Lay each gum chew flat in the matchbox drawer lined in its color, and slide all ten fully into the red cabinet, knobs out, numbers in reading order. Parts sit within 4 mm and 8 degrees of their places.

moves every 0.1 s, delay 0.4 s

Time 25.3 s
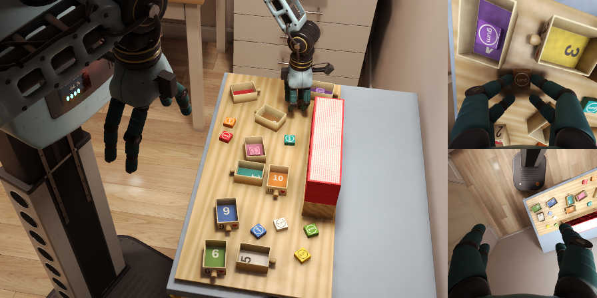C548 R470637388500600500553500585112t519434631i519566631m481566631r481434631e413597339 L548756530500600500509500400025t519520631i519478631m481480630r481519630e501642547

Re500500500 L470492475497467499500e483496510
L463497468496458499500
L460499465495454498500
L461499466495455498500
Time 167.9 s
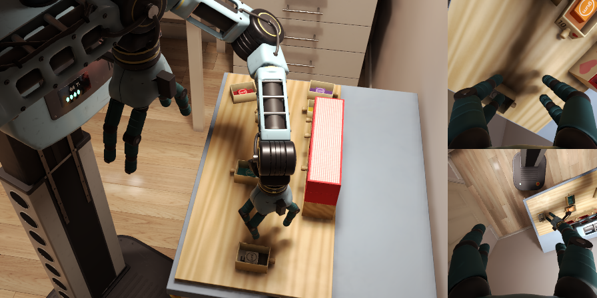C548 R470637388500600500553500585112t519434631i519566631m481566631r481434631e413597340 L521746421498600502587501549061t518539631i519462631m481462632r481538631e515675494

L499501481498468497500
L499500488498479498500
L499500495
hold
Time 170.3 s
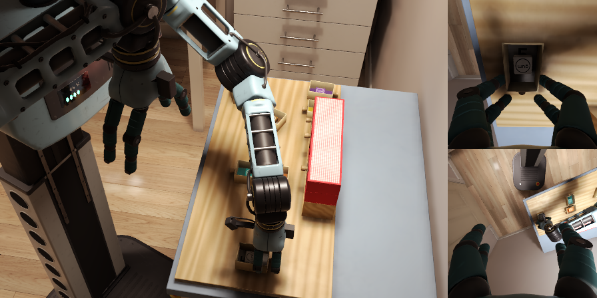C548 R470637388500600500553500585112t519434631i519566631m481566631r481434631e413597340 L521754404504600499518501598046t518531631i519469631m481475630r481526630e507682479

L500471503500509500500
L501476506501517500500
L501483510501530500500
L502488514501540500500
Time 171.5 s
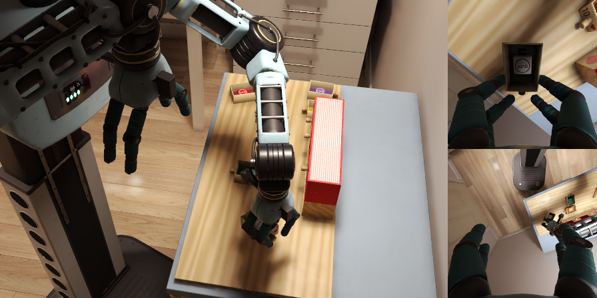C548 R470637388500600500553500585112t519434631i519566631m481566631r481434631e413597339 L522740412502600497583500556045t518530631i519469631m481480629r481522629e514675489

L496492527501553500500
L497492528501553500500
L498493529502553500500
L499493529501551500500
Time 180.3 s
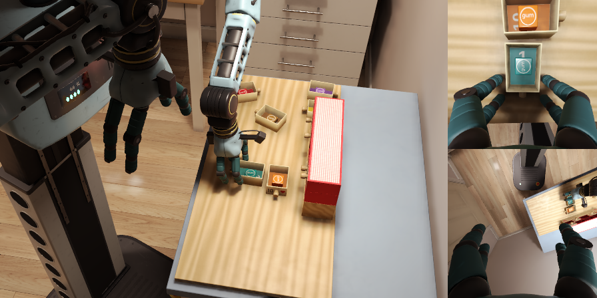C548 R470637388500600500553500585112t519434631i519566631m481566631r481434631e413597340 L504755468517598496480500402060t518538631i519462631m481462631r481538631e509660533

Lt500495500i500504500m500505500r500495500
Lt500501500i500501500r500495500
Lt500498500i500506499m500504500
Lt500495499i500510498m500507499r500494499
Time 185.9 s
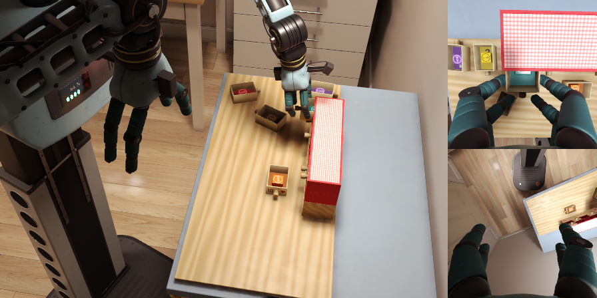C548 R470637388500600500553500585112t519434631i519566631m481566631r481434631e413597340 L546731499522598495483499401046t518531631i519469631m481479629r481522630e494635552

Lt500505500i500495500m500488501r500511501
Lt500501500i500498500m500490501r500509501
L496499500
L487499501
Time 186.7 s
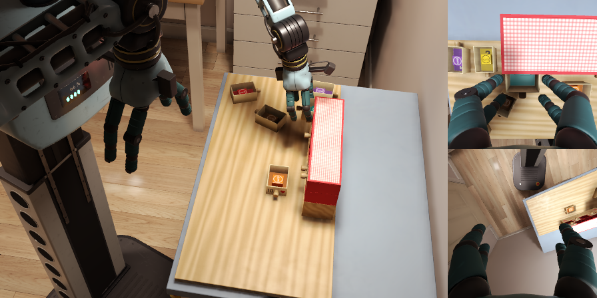C548 R470637388500600500553500585112t519434631i519566631m481566631r481434631e413597340 L546731499522597495483499401059t518538631i519462631m481464631r481536631e494635552

L481502492
L482503485
L484504479500500501500
L491503479
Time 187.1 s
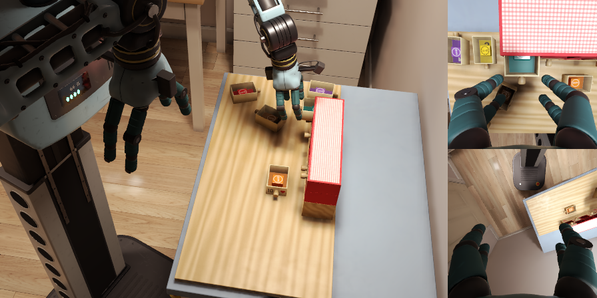C548 R470637388500600500553500585112t519434631i519566631m481566631r481434631e413597340 L540731500522597496483500401059t518538631i519462631m481464631r481536631e492633553

L498502483
L508500488
L515500493
L519499494
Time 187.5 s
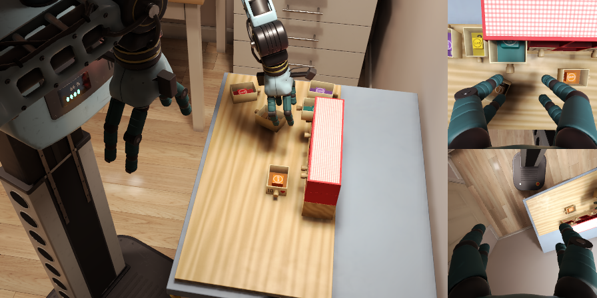C548 R470637388500600500553500585112t519434631i519566631m481566631r481434631e413597340 L534733494521598496483500401059t518538631i519463631m481464631r481536631e494635552

L519499496
L513499497
L507499498
hold
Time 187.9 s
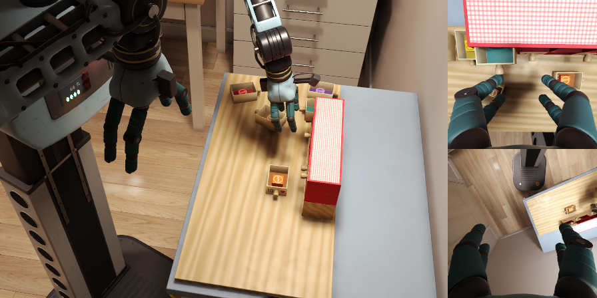C548 R470637388500600500553500585112t519434631i519566631m481566631r481434631e413597340 L538733491521598496483500401059t518537631i519463631m481464631r481536631e497638550

hold
hold
hold
L496501502501502500500i500501499
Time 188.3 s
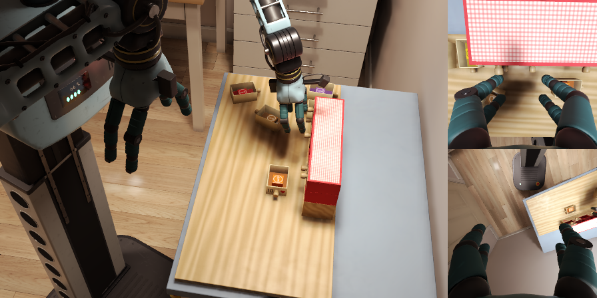C548 R470637388500600500553500585112t519434631i519566631m481566631r481434631e413597340 L542733491521598496483500401059t518537631i519462631m481464631r481536631e498639549

L491503507501504500500t500501500i500500499m500498500r500502500
L480509519501509501500
L470515532500515501500i500499500
L462521548500520502500
L460525557500524502500e473477515
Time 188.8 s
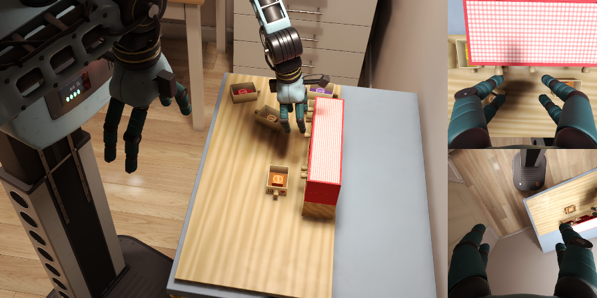C548 R470637388500600500553500585112t519434631i519566631m481566631r481434631e413597340 L542733491521598496483500401059t518538631i519462631m481464631r481536631e498639549

L463525561501524502500e475481512
L469523557501522501500e481485508
L477517542501516501500e488489505
L484510527501510501500e496492501
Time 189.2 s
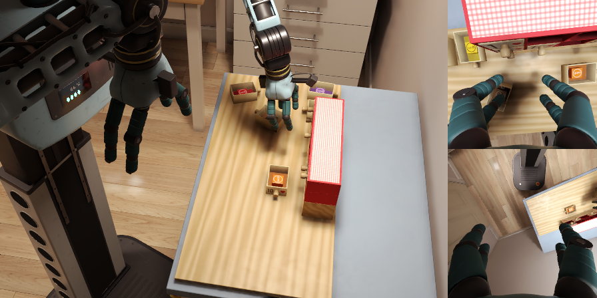C548 R470637388500600500553500585112t519434631i519566631m481566631r481434631e413597340 L534738499519598494469500405060t518538631i519462631m481462631r481538631e493634552

L491504513
hold
L498500501500501500500
hold
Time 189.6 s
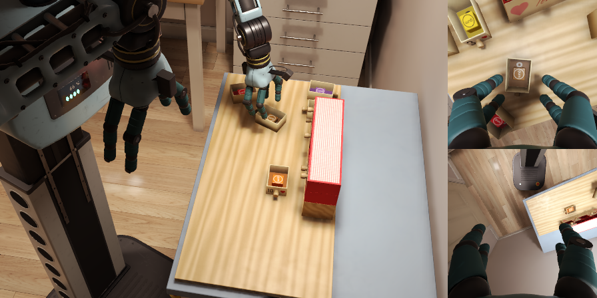C548 R470637388500600500553500585112t519434631i519566631m481566631r481434631e413597340 L524745517516598490447500415060t518538631i519462631m481462631r481538631e486629556

hold
hold
L499505500
L499511499
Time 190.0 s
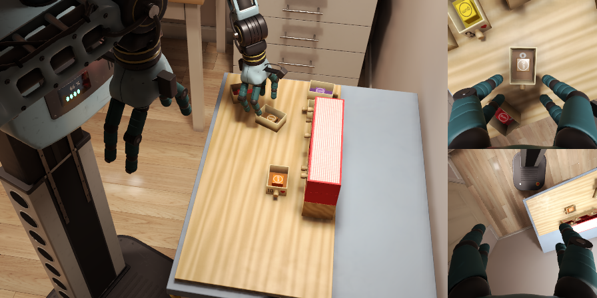C548 R470637388500600500553500585112t519434631i519566631m481566631r481434631e413597339 L522747520515598490443500418060t518538631i519462631m481462631r481538631e486628555

L499518499
L499520500
L498518500
L498514500
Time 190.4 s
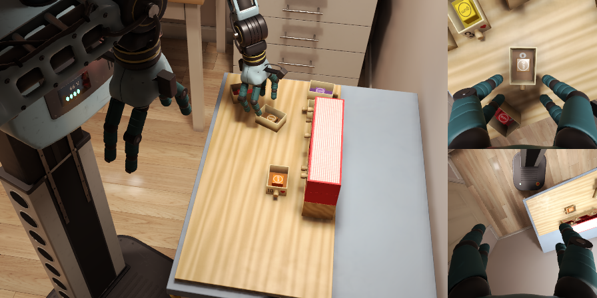C548 R470637388500600500553500585112t519434631i519566631m481566631r481434631e413597340 L522747520515598490443500418060t518538631i519462631m481462631r481538631e486628555

L499508500
hold
hold
Lt500494500i500505500m500505500r500495500
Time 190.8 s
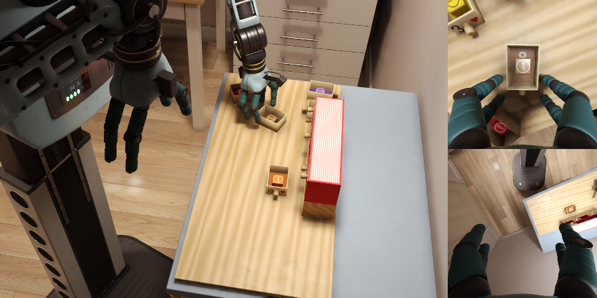C548 R470637388500600500553500585112t519434631i519566631m481566631r481434631e413597340 L522754520515598490443500418060t518538631i519462631m481462631r481538631e490633554

Lt500490500
Lt500495500i500505500m500505500r500495500
Lt500495500i500505500m500505500r500495500
Lt500497500i500505500m500505500r500495500
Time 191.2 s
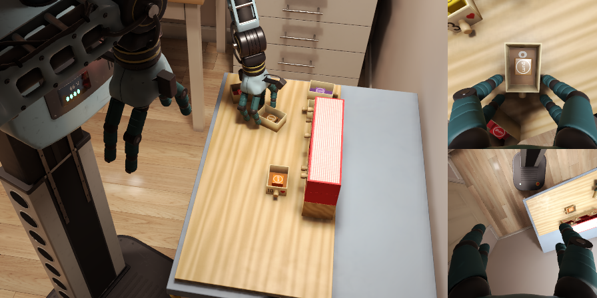C548 R470637388500600500553500585112t519434631i519566631m481566631r481434631e413597339 L522755520515598490443500418060t518538631i519462631m481462631r481538631e491634554

Lt500499500i500500501m500505500r500495500
Lt500498500i500504500m500503500r500497500
Lt500494499i500509499m500506499r500493499
L498498500i500510498m500506499
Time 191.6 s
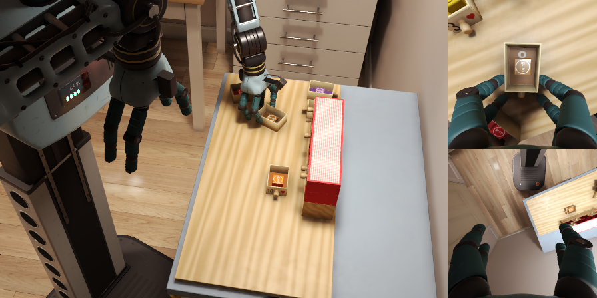C548 R470637388500600500553500585112t519434631i519566631m481566631r481434631e413597340 L522755520515598490443500418048t518531631i519467631m481468631r481532631e491634554

L498494500t500492498i500511498m500507499r500493498
L498487500r500495499
L499478499
L499472498m500501500r500499500
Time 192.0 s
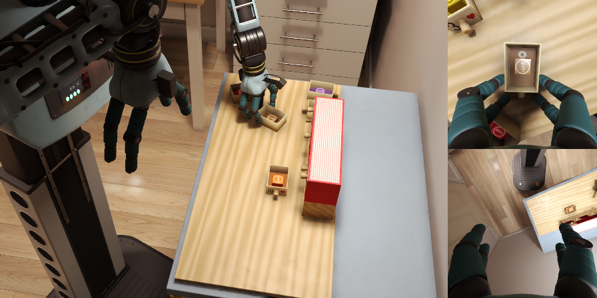C548 R470637388500600500553500585112t519434631i519566631m481566631r481434631e413597340 L522755520515598490443500418046t518530631i519468631m481473630r481527631e491634554

L500473494500499500500t500495499i500509498m500499500r500501500
L500479491500497500500t500496500i500507499m500497501r500503501
L500485485500496500500i500506499m500496501r500504501
L501490481500495499500
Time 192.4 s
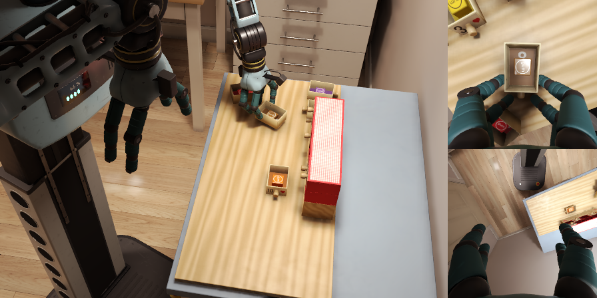C548 R470637388500600500553500585112t519434631i519566631m481566631r481434631e413597340 L522751520515598490443500418045t518529631i519468631m481478630r481521630e489631554

L500493478500494499500i500507499m500499500
L500496477499494499500
L499497476499494499500r500499500
L499497476499494499500t500495499i500508499
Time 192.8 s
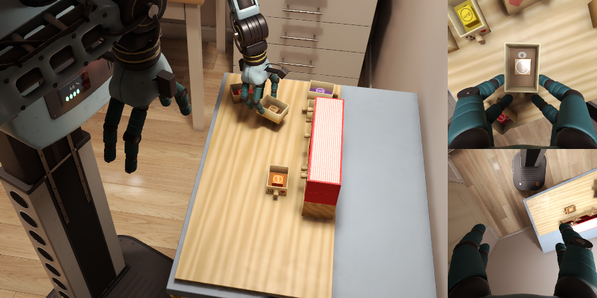C548 R470637388500600500553500585112t519434631i519566631m481566631r481434631e413597340 L522744517515598490445500416046t518529631i519468631m481475630r481524630e486627555

L499498476500494499500
L500498476500494499500
L500498476499494499500
L500498476499494499500
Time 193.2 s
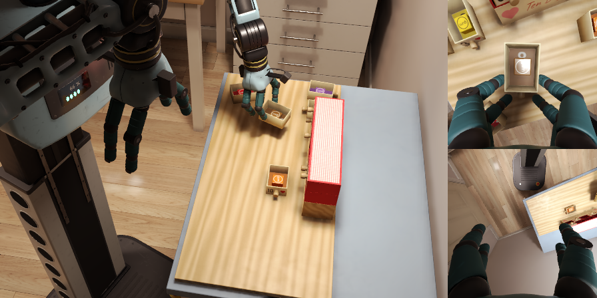C548 R470637388500600500553500585112t519434631i519566631m481566631r481434631e413597340 L523743509517598491452500412046t518529631i519468631m481475630r481524630e488630555

L500498477499494500500t500496499i500507499r500501500
L500497476500494500500
L500497476500494499500m500499500
L500497476500494499500t500495499i500509499m500501500r500499500
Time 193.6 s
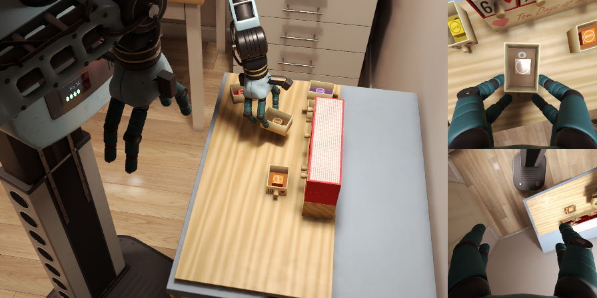C548 R470637388500600500553500585112t519434631i519566631m481566631r481434631e413597340 L523743502518598492457501410046t518529631i519468631m481475630r481524630e490632554

L501498476500494499500t500494499i500511498m500503499r500497499
L502498476499493499500t500493499m500504499
L504497475499493499500
L505497474499493499500t500494499m500501500
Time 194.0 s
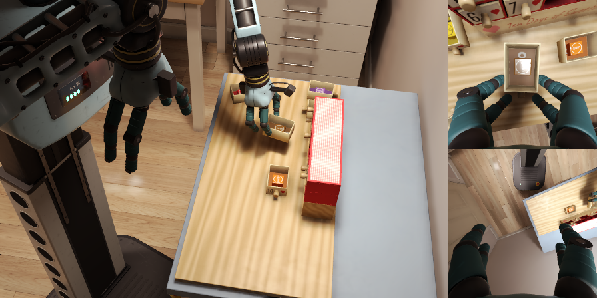C548 R470637388500600500553500585112t519434631i519566631m481566631r481434631e413597340 L524742495519598493463500407046t518529631i519468631m481475630r481525630e494636552

L506497472500493499500i500509499m500499500r500501500
L507497472500492499500t500495499i500508499m500497500r500502500
L507497474500493499500t500496500i500507500m500497501r500503501
L507497478500494499500i500507499m500497501
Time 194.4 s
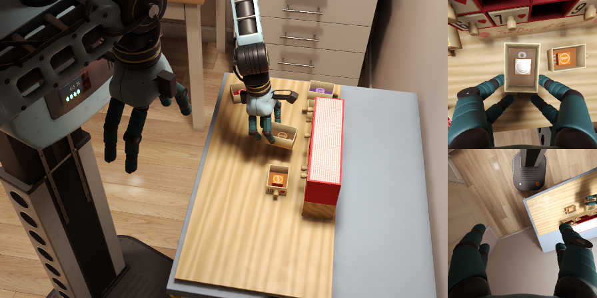C548 R470637388500600500553500585112t519434631i519566631m481566631r481434631e413597340 L525741486520598494472500404045t518529631i519468631m481478630r481522630e499641548

L505498483500495499500t500495499i500510498m500501500r500499500
L504498487r500499500
Li500508499m500501500
Lr500501500
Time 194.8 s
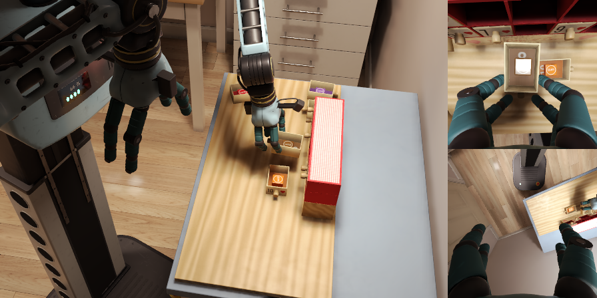C548 R470637388500600500553500585112t519434631i519566631m481566631r481434631e413597340 L528741478521598496479500402046t518529631i519467631m481476630r481524630e503645544

Li500508499r500499500
hold
Lr500499500
L499499500500499500500
